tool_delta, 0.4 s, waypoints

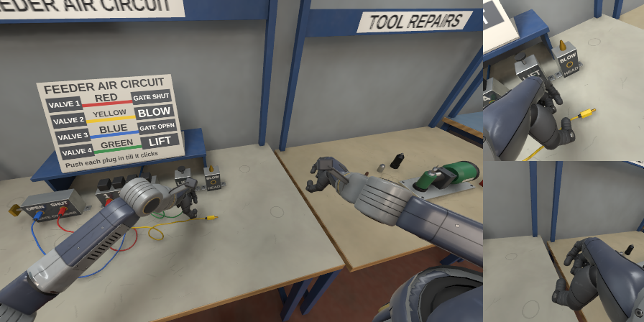R 201 399 411, -38 82 43, 41 -26 87, 14, tips 17 26 106, 18 68 108, 7 43 74, -10 40 66, -21 39 60. L -151 530 402, 36 93 0, 14 -6 -99, 15, tips 17 -26 106, 17 -68 107, 7 -44 74, -10 -41 66, -21 -39 59. Base. Camera 601, 0 63 78, 100 0 0

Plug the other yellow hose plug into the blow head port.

R500500500500500500501t500500500i500500500m500500500r500500500l500500500 L486497545500499500501t500501501i500501500m500500500r500500500l500500500 B500500500
